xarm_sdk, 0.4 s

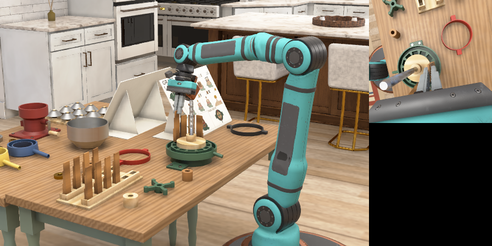R 501 -105 192, 4 33 -94, 99 -15 -1, 6. Camera -358 1987 798, 35 -89 -28, -93 -37 0
arm.set_servo_cartesian([501.0, -105.1, 192.4, -179.5, -19.3, 81.0])
arm.set_gripper_position(46)

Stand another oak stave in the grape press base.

arm.set_servo_cartesian([499.5, -105.5, 181.2, -179.6, -19.3, 81.0])
arm.set_gripper_position(0)
